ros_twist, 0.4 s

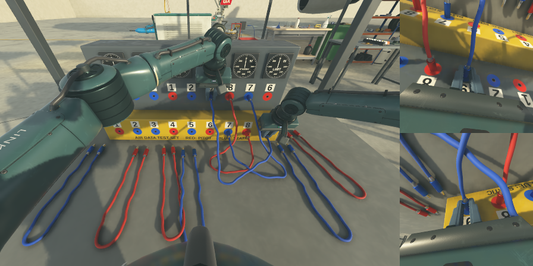R 574 -265 57, 41 -1 -91, 1 100 -1, 14. L 647 -41 182, 42 1 -91, 1 100 1, 14. Base. Head 0 40. Camera 113 0 443, 77 0 -64, 0 -100 0

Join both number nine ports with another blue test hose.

right_twist: {linear: {x: -0.012, y: -0.001, z: 0.001}, angular: {x: 0.01, y: 0.00, z: -0.01}}
right_gripper: {position: 0.028}
left_twist: {linear: {x: -0.014, y: 0.000, z: -0.001}, angular: {x: 0.00, y: 0.01, z: -0.01}}
left_gripper: {position: 0.028}
cmd_vel: {linear: {x: 0.000, y: 0.000}, angular: {z: 0.000}}
head: {pan: 0.00, tilt: 0.00}
